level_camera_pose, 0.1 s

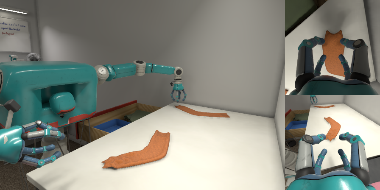R -227 223 429, 70 28 65, 34 68 -65, 50, tips 0 -32 123, 31 0 123, 0 31 123, -31 0 124. L 283 316 1325, 10 99 4, 35 -7 93, 56, tips 0 35 123, 35 0 123, 0 -35 123, -34 0 123. Base. Camera 1177, 0 21 98, 100 -2 0
R443556357570528565534568435050t500500500i500500500m500500500r500500500 L571579581510599504535493593056t500500500i500500500m500500500r500500500 B500500500

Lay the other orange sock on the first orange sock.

L571580582510599504535493593056
